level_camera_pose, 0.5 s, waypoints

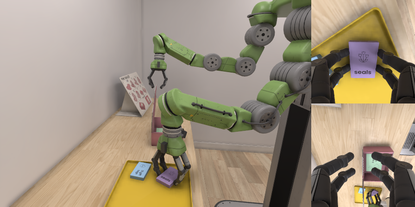R 11 181 1053, -6 99 -14, 100 6 -4, 33, tips 18 -25 147, 18 24 146, -18 25 147, -18 -25 147. L 54 398 540, 0 100 0, 78 0 -63, 50, tips 18 34 147, 18 -33 147, -18 -33 147, -18 34 147. Base. Camera 418, 0 26 96, 100 -1 0
R503545513494599486600506496033t500500500i500500500m500500500r500500500 L514600385500600500578500437050t500500500i500500500m500500500r500500500 B500500500

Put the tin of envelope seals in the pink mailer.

R503545513493599486600506494033r500501500 L514588385500600500578500438036t500491498i500513497m500513497r500486497
